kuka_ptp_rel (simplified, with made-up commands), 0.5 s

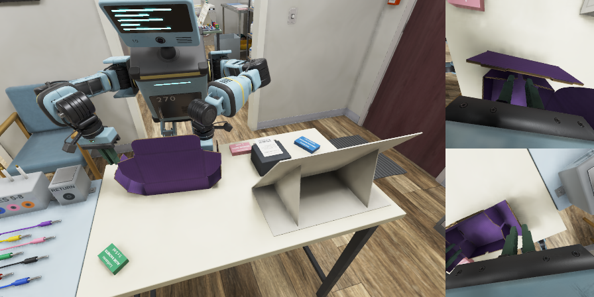R joints 129 35 -84 78 102 -96 61, 594 -201 129, -2 16 -99, -28 -95 -14, 10. L joints 138 20 -107 77 -73 83 -39, 592 113 70, 1 0 -100, 100 -3 1, 24. Torso joints 344. Base. Camera 1202 92 618, -77 10 -62, 15 99 -2

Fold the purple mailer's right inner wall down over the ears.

R: PTP_REL {A1 -4.58, A2 4.25, A3 1.01, A4 4.89, A5 -5.33, A6 6.64, A7 -14.40}
L: GRIP(24.9)
